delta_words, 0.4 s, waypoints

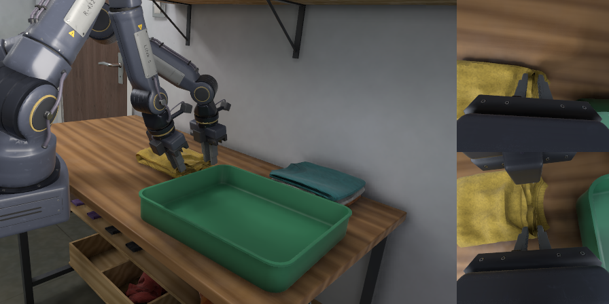R -112 352 955, 30 87 38, 72 5 -69, 19. L -25 356 1045, 13 97 21, 73 5 -68, 20. Base. Camera 392, 3 30 95, 100 -8 0

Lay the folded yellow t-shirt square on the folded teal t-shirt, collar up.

R right 23 up 2 near 22 tipnear 2 tipright 2 L right 23 up 2 near 22 tipnear 2 tipright 2 B500500500
